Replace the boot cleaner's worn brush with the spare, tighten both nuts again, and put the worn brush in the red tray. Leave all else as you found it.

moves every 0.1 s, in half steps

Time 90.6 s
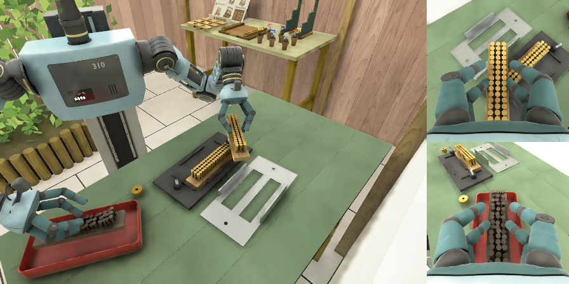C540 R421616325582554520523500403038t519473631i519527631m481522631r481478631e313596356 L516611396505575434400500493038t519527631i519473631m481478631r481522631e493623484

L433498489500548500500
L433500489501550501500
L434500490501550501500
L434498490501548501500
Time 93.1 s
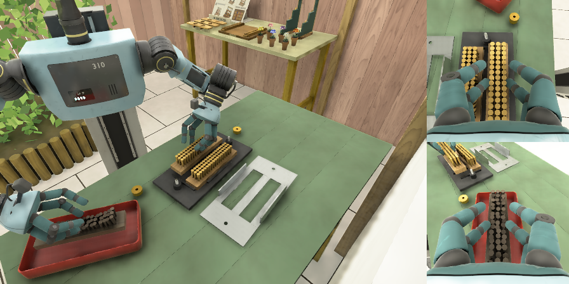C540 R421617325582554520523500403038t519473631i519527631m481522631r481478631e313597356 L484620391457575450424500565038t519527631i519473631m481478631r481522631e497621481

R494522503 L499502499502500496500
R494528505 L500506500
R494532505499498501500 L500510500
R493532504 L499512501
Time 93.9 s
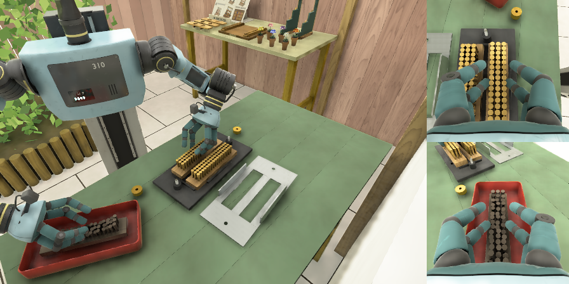C540 R420626325581554521525500403038t519473631i519527631m481522631r481478631e313600358 L484624390459576450424501565038t519527631i519473631m481478631r481522631e496621482

R499512501 L496502498
R499508501 L496500498
L497500500
L500502503499500501500
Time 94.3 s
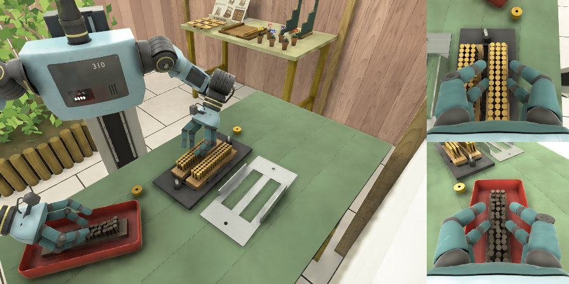C540 R420628325581554522526500403038t519473631i519527631m481522631r481478631e313600358 L484624390459576451424501565038t519527631i519473631m481478631r481522631e497621482

L501504504497500503500
L501506504496500504500
L501506504
L500504503497500503500
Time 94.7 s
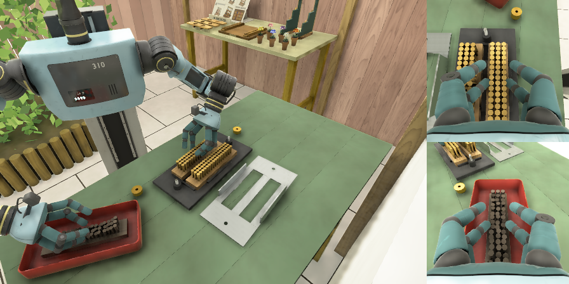C540 R420628325581554522526500403038t519473631i519527631m481522631r481478631e313600358 L484625390457575449424500565038t519527631i519473631m481478631r481522631e494622483

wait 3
Rm500491498r500509498 Lm500509498r500491498
Rm500501500r500501500 Lm500499500r500499500
Rt500499500i500501500m500502500r500498500 Lt500502500i500498500m500498500r500502500
R500498503t500501500 L499498501t500501500i500499500m500498500r500502500
R499490501t500501500e499490496 L499488501
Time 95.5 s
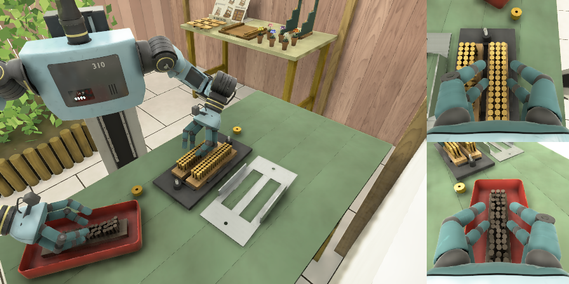C540 R420628325581554522526500403038t519473631i519527631m481524631r481476631e313600358 L484626390457574449424500565040t519528631i519472631m481476632r481524632e494623483

R500478503t500501500 L499474501
R500458503 L501452501
R502442509500496500500 L510436496
R510430520499488501500t500499500m500503500r500497500 L533438477499500501500m500496499r500504499
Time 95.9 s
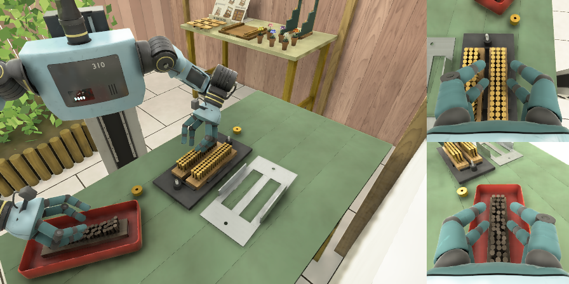C540 R420622326581554522526500403038t519474631i519528631m481524631r481476631e313598357 L485619390457574449424500565040t519528631i519472631m481476632r481524632e498621480

R523430536498480504500r500496500 L560454459497500503500
R533444554498470504500m500503500 L585482441496500504500
R543462567498462504500m500502500 L599506430493500504500m500499500
R545478573497458506500 L606522427493500504500
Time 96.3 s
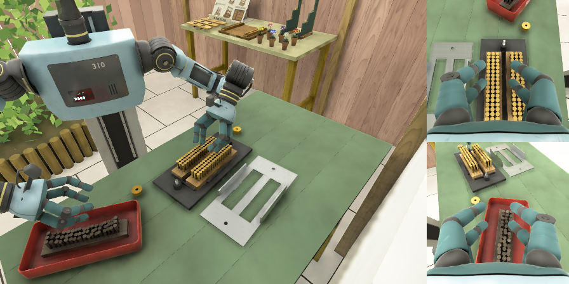C540 R425613333576556533540500408039t519473631i519528631m481527631r481473631e318596353 L497614381455572448424500565040t519528631i519472631m481472631r481528631e507615473

R546486577497456506500 L608530425493498504500
R546490577497456506500 L608532425493498504500
R545490575497458506500 L603530429493498504500
R542492573497460503500e572492480 L593526436
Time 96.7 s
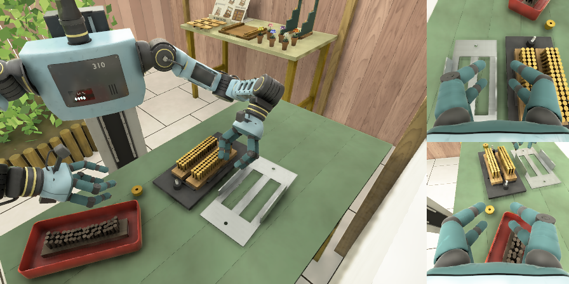C540 R433611346563560549561500421039t519473631i519528631m481528631r481472631e329596349 L515619368452569446424499566040t519528631i519472631m481472631r481528631e513611463

R538492565497464503500 L579524447494498500500
R530494554497470503500 L558518460494498500500
R520494539499478501500 L539512472
R512496525 L520506484
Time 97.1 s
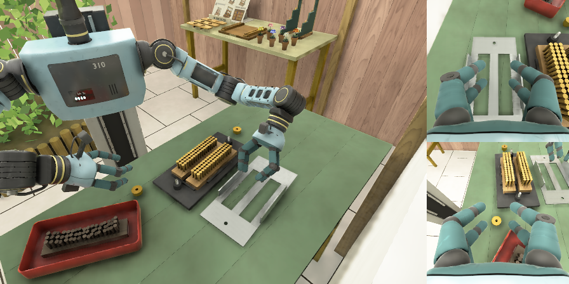C540 R439610356552561559575500434039t519473631i519528631m481528631r481472631e339594347 L526622360451567444424500565040t519528631i519472631m481472631r481528631e514609454

R502496511500494500500
hold
L497500500
R499500501
R499500501
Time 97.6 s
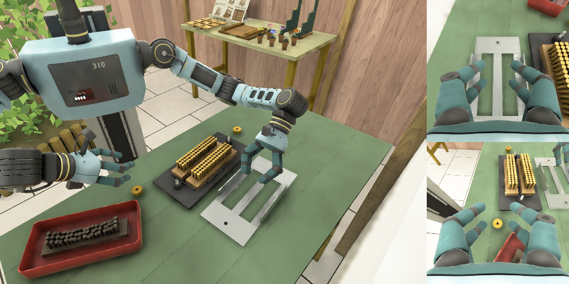C540 R439610357551562560577500436039t519473631i519528631m481528631r481472631e340594347 L528623359452567443424501565040t519528631i519472631m481472631r481528631e515609452

hold
L499500501t500506500i500494500m500494500r500506500
L497508500t500518500i500482500m500482500r500518500
L494518497t500529500i500471500m500471500r500529500
L492528494501500501500
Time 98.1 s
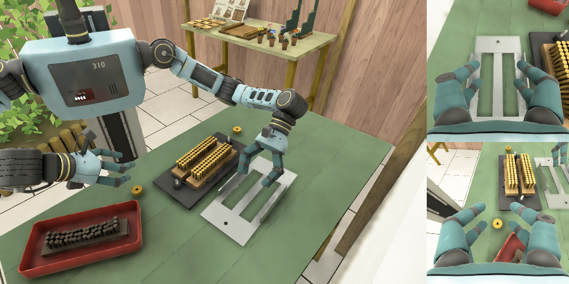C540 R439610357551561560577500436039t519473631i519528631m481528631r481472631e340594347 L528624359452567443424501565070t519544632i519458632m481458632r481542632e514609452

L490534493
L489538491
L489538491
L490534493
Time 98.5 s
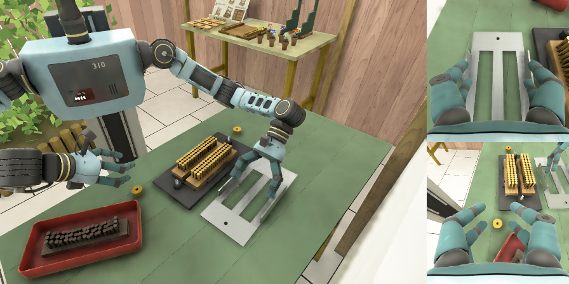C540 R439610357551562560576500436039t519473631i519528631m481528631r481472631e340594347 L526630358451567443424500565098t519558631i519443631m481443631r481557631e513611452

L492526494
L493516495
hold
hold
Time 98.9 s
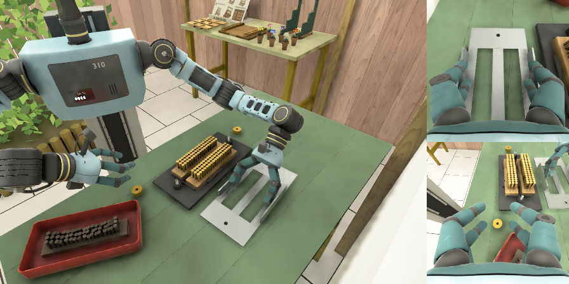C540 R439610357551562560576500436039t519473631i519528631m481528631r481472631e340594347 L526634356451567443424500565099t519558631i519443631m481443631r481558631e512613451

hold
L497498503
hold
Lt500502500i500497500m500497500r500502500
Lt500512497i500488497m500487497r500512497
Lt500525490i500475490m500475490r500525490
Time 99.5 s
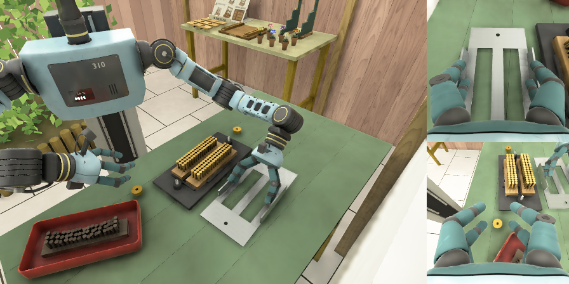C540 R439610357551561560577500436039t519473631i519528631m481528631r481472631e340594347 L525634356451567443424500565112t519565630i519437630m481440631r481560631e512613451

Lt500531484i500468484m500468484r500532484
Lt500525485i500473484m500466482r500534482
Lm500466481
Lt500505495m500463477r500537477
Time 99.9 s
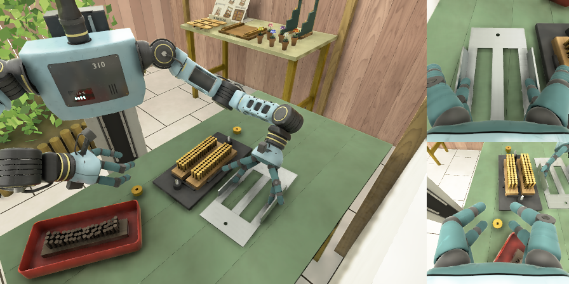C540 R439610357551561560577500436039t519473631i519528631m481528631r481472631e340594347 L525634357452567443424500565112t519594614i519407614m481439634r481560633e512613451

Lm500458469r500543470
Lm500453463r500547464
Lm500450456r500551457
L497494500m500446449r500554449
L497484500m500444441r500556444
L497468500m500443439r500558439
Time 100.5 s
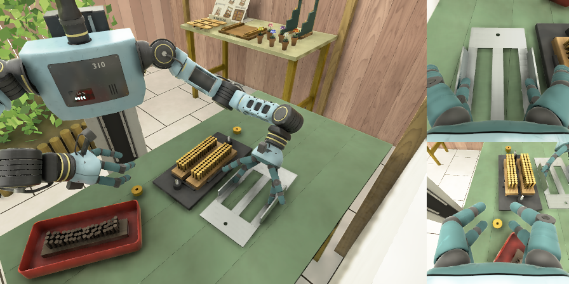C540 R439610357551561560577500436039t519473631i519528631m481528631r481472631e340594347 L525634356452567444424500565112t519591615i519406613m481439634r481560633e512613451

L497448503m500443438
L497436503
L497432503
L490430509
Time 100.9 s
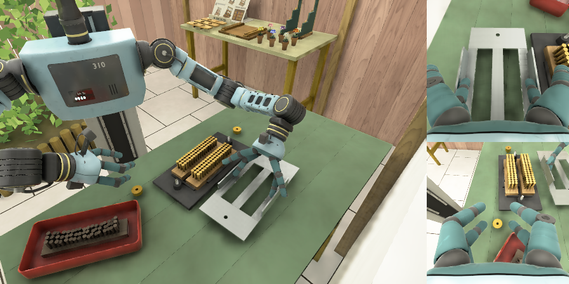C540 R439610357551561560577500436039t519473631i519528631m481528631r481472631e340594347 L525625356452567443424500565112t519591615i519406613m481439633r481560632e514610451

L475430520
L453442541
L428462561
L410480577
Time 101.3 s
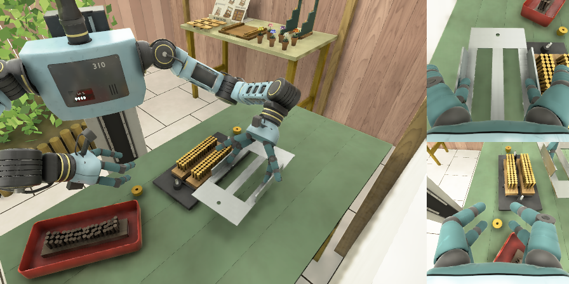C540 R439610357551561560577500436039t519473631i519528631m481528631r481472631e340594347 L520616361452567443423500564112t519591615i519406613m481439633r481560633e514609456

L400492584
L397496586
L399498585
L408498580
